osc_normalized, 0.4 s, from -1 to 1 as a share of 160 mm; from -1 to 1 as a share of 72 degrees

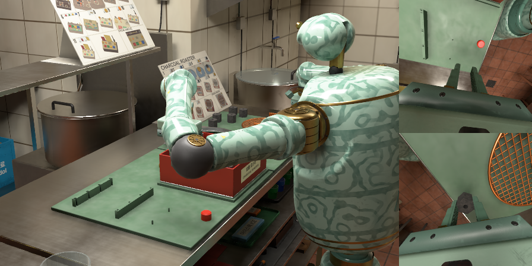R 428 -542 906, 0 0 -100, 98 -19 0, 34. L 368 343 1038, 0 0 -100, -99 -13 0, 25. Base. Camera -457 1361 1567, 57 -76 -32, -80 -60 -1

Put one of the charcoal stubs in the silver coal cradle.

[0.005, 0.397, 0.357, 0.001, 0.000, -0.017, 0.47, 0.000, 0.000, 0.000, 0.000, 0.000, 0.000, 0.54, 0.000, 0.000, 0.000]
